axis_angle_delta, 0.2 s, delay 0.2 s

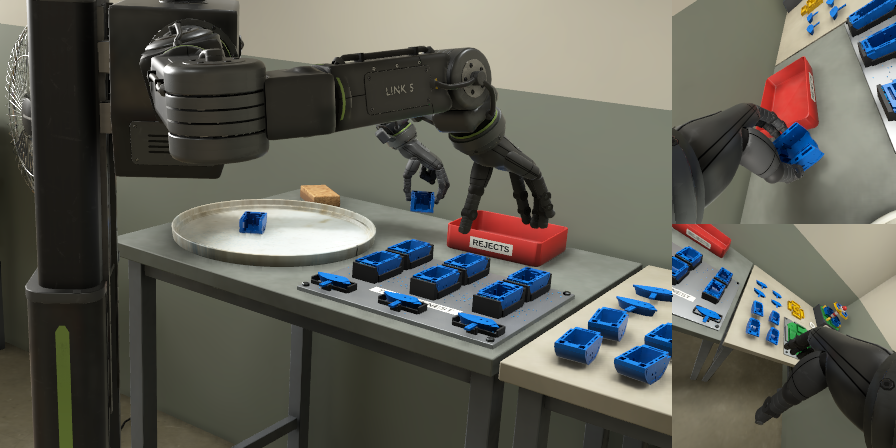R 449 -310 252, 0 0 -100, 91 42 0, 81, tips 13 -10 103, 18 89 104, 3 90 105, -11 90 102, -24 88 86. L 503 446 91, -1 0 -100, -98 18 1, 41, tips 12 -11 104, 20 -65 105, 5 -65 105, -9 -36 47, -18 -35 43. Base. Camera 143 -1396 553, 10 96 -27, 100 -9 4

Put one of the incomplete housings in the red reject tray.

right position: 0.0 0.0 0.0; rotation: 0.85 0.51 0.10 0.1; thumb: 0.0 0.0 0.0
left position: 11.3 -6.3 0.1; rotation: 0.30 -0.48 0.82 0.9; gripper: 2.7; thumb: 0.2 -1.6 -0.3; index: -0.1 0.7 -0.1; middle: -0.1 0.8 -0.2; ring: 0.0 0.0 0.0; little: 0.0 0.0 0.0
base: 0.0 0.0 0.0
